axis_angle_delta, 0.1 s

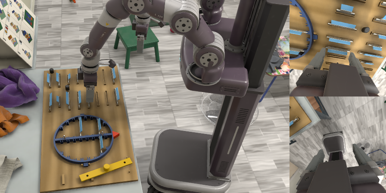R 331 -113 88, 0 0 -100, 0 -100 0, 94. L 497 210 58, 8 3 -100, 32 -95 -1, 77. Base. Camera 182 1196 1072, 6 -70 -71, -99 -14 5

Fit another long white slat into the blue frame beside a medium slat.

right position: 0.0 0.0 0.0; rotation: 0.28 -0.96 -0.07 0.1
left position: 0.0 0.0 -0.3; rotation: 0.66 -0.75 0.00 0.2
base: 0.0 0.0 0.0
